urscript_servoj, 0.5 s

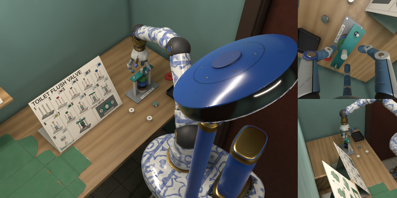R joints 49 48 27 76 -23 62 -12, 531 -301 167, -1 0 -100, 99 -11 -1, 63, tips 0 -40 147, 34 19 147, -35 20 147. Torso joints 582. Base. Camera -244 680 1472, 37 -50 -78, -80 -59 0
servoj([0.8465, 0.8363, 0.4712, 1.3260, -0.3986, 1.0780, -0.2117])
rq_move(141)
set_thumb([0.000, -0.040, 0.147])
set_index([0.034, 0.019, 0.147])
set_middle([-0.035, 0.020, 0.147])
set_torso([0.582])
set_base([0.000, 0.000, 0.0000])

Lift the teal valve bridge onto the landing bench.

servoj([0.8434, 0.8565, 0.4599, 1.3433, -0.4060, 1.0387, -0.2065])
set_thumb([0.000, -0.039, 0.147])
set_index([0.034, 0.020, 0.147])
